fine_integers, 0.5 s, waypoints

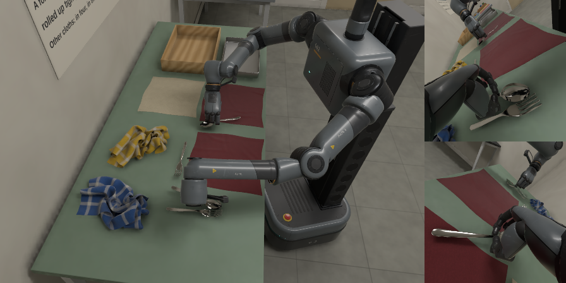R 503 -94 28, 0 0 -100, 29 96 0, 0, tips 17 37 107, 24 51 109, 6 44 66, -13 42 59. L 637 274 31, 1 0 -100, 19 98 0, 0, tips 17 -37 107, 24 -51 108, 6 -45 63, -13 -42 57. Base. Camera 729 864 963, -15 -66 -73, -98 21 1
50272,-9353,2781,-4603,-31062,-2,0,1686,3716,10719,2432,5139,10882,560,4397,6592,-1343,4196,5883,63657,27390,3110,2937,31181,-13,0,1724,-3731,10719,2431,-5112,10813,560,-4495,6340,-1348,-4210,5704,0,0,0

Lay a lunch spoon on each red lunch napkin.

50235,-9340,4168,-4604,-31064,0,0,1808,4020,10603,2435,4857,10725,560,4398,6582,-1332,4200,5872,63597,27332,4446,2942,31192,-25,0,1842,-4012,10519,2445,-4861,10631,560,-4499,6533,-1332,-4178,5726,0,0,3
